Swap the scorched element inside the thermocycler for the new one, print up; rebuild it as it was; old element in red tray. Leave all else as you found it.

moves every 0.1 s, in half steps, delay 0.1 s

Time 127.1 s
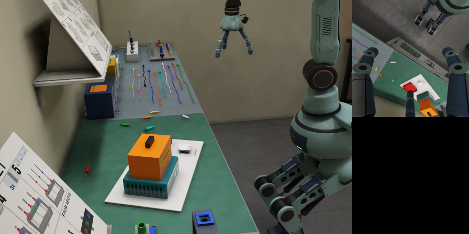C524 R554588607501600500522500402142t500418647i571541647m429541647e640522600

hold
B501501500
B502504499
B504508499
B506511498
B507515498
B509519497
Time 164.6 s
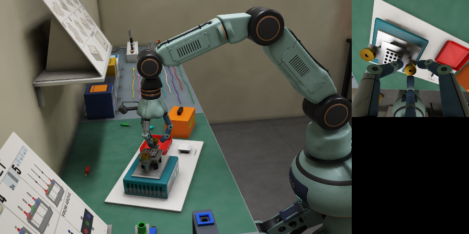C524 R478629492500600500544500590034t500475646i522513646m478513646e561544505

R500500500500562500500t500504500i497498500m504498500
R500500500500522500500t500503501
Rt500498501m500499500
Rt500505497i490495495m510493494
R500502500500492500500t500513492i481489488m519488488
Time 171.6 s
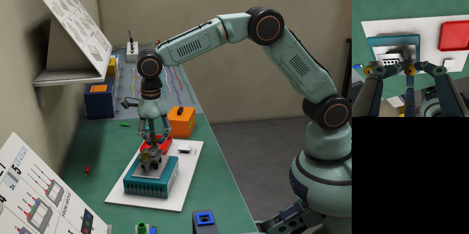C524 R478629492500600501565500576021t500481646i515510646m483509646e561544505

R502498500500392500500t500516493i482487489m520491489
R502498500500390500500t500518491i480485487m523490487
R502498500500390498500t500519490i478484485m525489485
R502498500502394498500i478484484
R500498500502392500500
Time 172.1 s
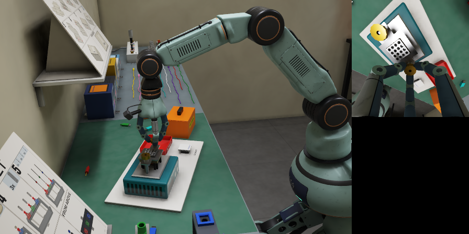C524 R478629492500600500468500595020t500482646i515509646m483508646e561544505

R500498500500392500500t500519490m524489486
R500498500500390500500
R500498502500390500500
R500498502500394498500
R500498500502394498500
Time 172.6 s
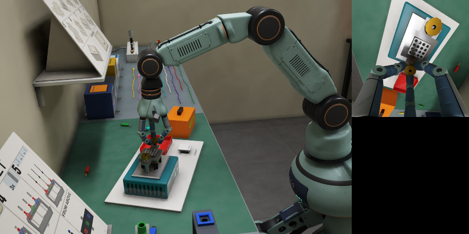C524 R478629492500600500402500521020t500482646i515509646m484508646e561543505

R500498500502390500500
R500498502500390500500
R500498502500394500500
R500498502500392500500i478483484m524490485
R500498500502392500500
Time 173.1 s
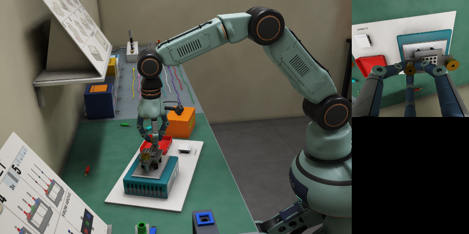C524 R478629492500600500431500427020t500482646i515509646m484508646e561544505

R500498500502392500500
R500498500500392500500
R500498502500392500500
R500498500502390500500
R500500500502392500500i476486484m522488486
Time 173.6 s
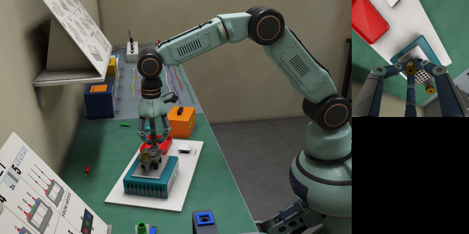C524 R478629492500600500528500404020t500482646i517507646m485510645e561543505

R500500500500400498500
R500498500500436498500i475487484m521487487
R500494500500478500500
Rt500517492i478488487m518488489
Rt500513494i483490490m514491492
